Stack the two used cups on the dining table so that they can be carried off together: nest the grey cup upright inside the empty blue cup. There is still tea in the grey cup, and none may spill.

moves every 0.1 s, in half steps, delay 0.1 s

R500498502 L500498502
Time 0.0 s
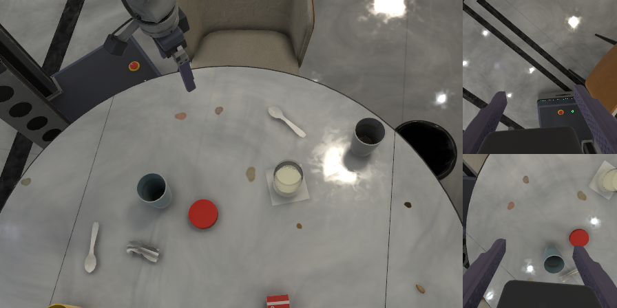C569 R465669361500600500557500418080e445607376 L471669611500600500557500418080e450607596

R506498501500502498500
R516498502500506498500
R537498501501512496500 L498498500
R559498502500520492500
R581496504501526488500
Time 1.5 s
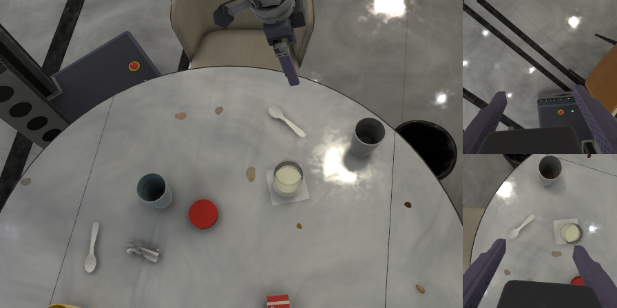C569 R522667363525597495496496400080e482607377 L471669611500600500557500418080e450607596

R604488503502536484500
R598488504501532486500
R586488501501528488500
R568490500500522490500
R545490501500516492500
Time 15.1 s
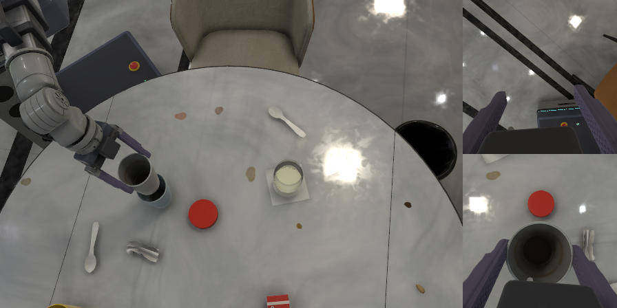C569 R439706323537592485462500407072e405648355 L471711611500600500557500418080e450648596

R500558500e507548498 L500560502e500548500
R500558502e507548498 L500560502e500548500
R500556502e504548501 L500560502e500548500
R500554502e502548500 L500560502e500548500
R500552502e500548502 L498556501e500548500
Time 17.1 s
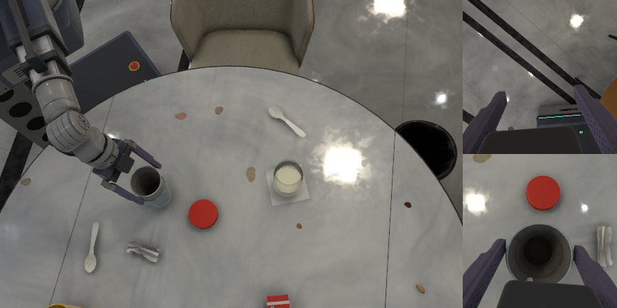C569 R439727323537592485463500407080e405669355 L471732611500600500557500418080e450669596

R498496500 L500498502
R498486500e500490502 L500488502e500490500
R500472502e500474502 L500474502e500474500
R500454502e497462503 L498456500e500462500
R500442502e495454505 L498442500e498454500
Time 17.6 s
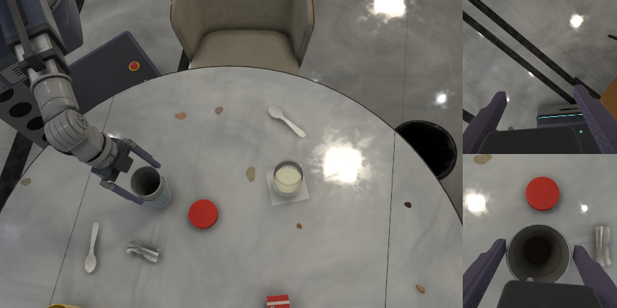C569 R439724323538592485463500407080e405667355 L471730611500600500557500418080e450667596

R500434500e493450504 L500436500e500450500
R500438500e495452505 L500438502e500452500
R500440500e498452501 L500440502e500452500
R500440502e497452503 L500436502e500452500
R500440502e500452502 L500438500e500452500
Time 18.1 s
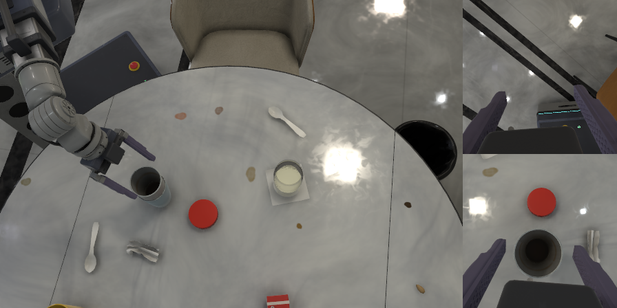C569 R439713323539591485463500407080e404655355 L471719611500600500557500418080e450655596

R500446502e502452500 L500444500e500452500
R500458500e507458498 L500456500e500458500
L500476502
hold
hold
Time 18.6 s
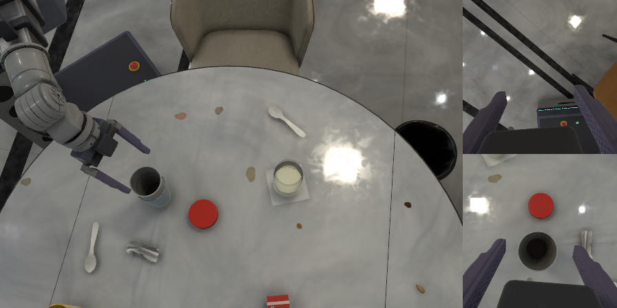C569 R439701323538592485462500407080e405644355 L471707611500600500557500418080e450644596

hold
hold
hold
hold
hold
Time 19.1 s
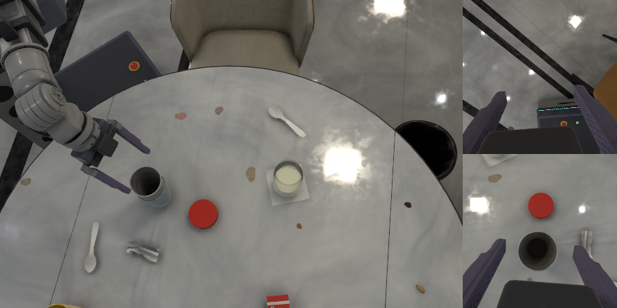C569 R439702323538592485463500407080e405644355 L471707611500600500557500418080e450644596

hold
hold
hold
hold
hold
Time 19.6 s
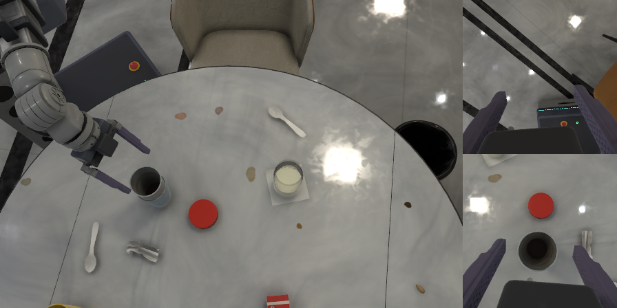C569 R439702323538592485463500407080e405644355 L471707611500600500557500418080e450644596

done
